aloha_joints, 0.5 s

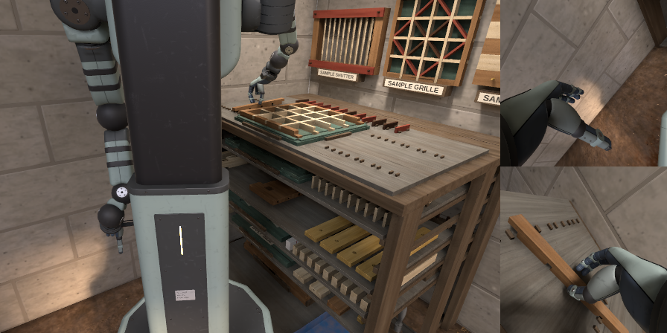R joints 111 12 -14 80 -39 -5 -43, 580 -242 875, 1 1 -100, 75 66 1, 28, tips 13 19 104, 20 59 105, 5 60 105, -8 34 56. L joints 24 1 9 54 35 66 43, 155 258 490, 7 3 -100, -90 -42 -7, 81, tips 13 10 103, 18 -89 104, 3 -89 105, -11 -90 102. Torso joints 768. Base. Camera -739 -89 1150, 91 -9 -40, -9 -100 3
[0.424, 0.013, 0.155, 0.936, 0.602, 1.158, 0.745, 1.00, 0.013, 0.010, 0.103, 0.018, -0.089, 0.104, 0.003, -0.089, 0.105, -0.011, -0.090, 0.102, 1.942, 0.206, -0.249, 1.398, -0.688, -0.079, -0.746, 0.34, 0.013, 0.019, 0.104, 0.020, 0.059, 0.105, 0.005, 0.060, 0.105, -0.008, 0.034, 0.056, 0.768, 0.000, 0.000, 0.000]

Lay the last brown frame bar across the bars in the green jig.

[0.423, 0.013, 0.156, 0.936, 0.602, 1.158, 0.745, 1.00, 0.013, 0.010, 0.103, 0.018, -0.089, 0.104, 0.003, -0.089, 0.105, -0.011, -0.090, 0.102, 1.908, 0.213, -0.240, 1.372, -0.688, -0.070, -0.750, 0.16, 0.013, 0.026, 0.104, 0.020, 0.049, 0.105, 0.005, 0.052, 0.105, -0.008, 0.034, 0.056, 0.768, 0.000, 0.000, 0.000]
